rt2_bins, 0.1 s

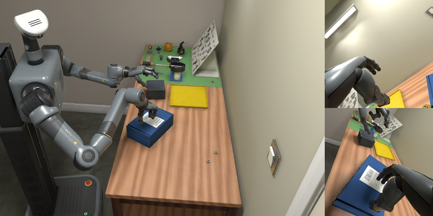R 535 -47 926, -5 -5 -100, 73 68 -7, 60, tips 17 8 123, 27 85 125, 6 85 125, -13 40 67. L 585 205 999, 76 -15 -64, -63 12 -77, 73, tips 17 -2 123, 28 -91 125, 6 -91 125, -13 -40 67. Base. Camera 436 -1217 1893, 12 79 -61, 99 -13 3

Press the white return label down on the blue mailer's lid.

0 127 132 123 128 128 128 96 128 128 128 128 128 128 128 128 128 128 128 128 128 128 128 128 128 128 63 128 128 128 128 128 128 128 128 128 128 128 128 128 128 128
